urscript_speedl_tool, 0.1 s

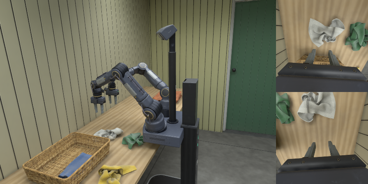R -252 570 1684, 0 100 0, -92 0 38, 43. L -338 570 1479, 0 100 0, 92 0 -38, 44. Base. Camera 1612, -1 28 96, 100 5 0

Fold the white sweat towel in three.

speedl(in_tool([0.057, 0.053, 0.036, 0.02, 0.00, 0.09]), a=5) # right
rq_move(155) # right
speedl(in_tool([-0.025, -0.022, 0.015, -0.02, 0.00, -0.26]), a=5) # left
rq_move(154) # left
set_base([0.000, 0.000, 0.00])
